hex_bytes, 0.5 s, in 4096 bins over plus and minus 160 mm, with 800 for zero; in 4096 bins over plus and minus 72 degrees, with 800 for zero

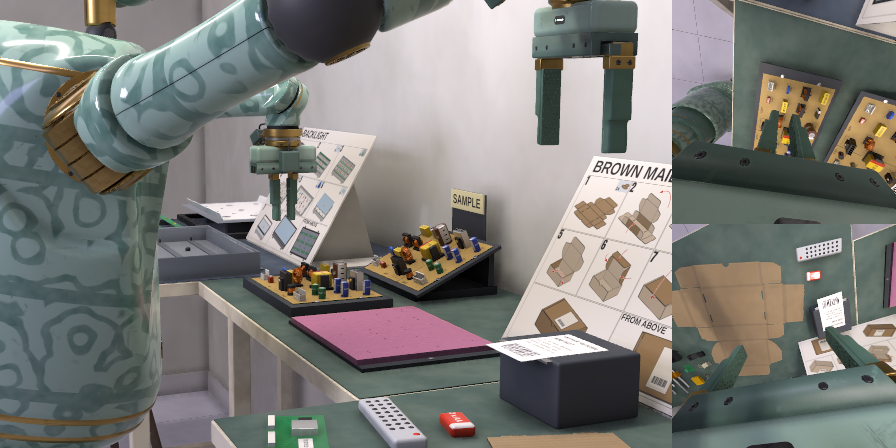R 228 51 938, 0 100 0, -28 0 96, 110. L -94 234 1767, 0 100 -1, 93 0 36, 16. Base. Camera 374, 0 14 99, 100 0 0

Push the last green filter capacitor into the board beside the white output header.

800800800800800800000A887E37F57FA807802746800800800
